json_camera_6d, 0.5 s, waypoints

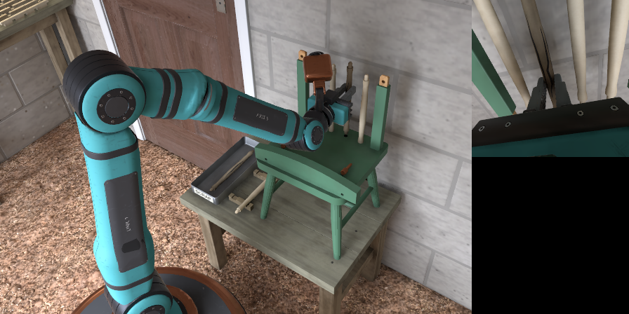R 311 -187 1334, 63 -58 52, -77 -37 52, 16. Camera 1242, -11 -73 -68
{"arm": {"position": [0.311, -0.187, 1.334], "rotation": [0.109, 0.728, 0.677, -0.770, -0.369, 0.521], "gripper": 0.016}}

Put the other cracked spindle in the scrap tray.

{"arm": {"position": [0.307, -0.206, 1.317], "rotation": [0.111, 0.727, 0.678, -0.769, -0.369, 0.522], "gripper": 0.000}}
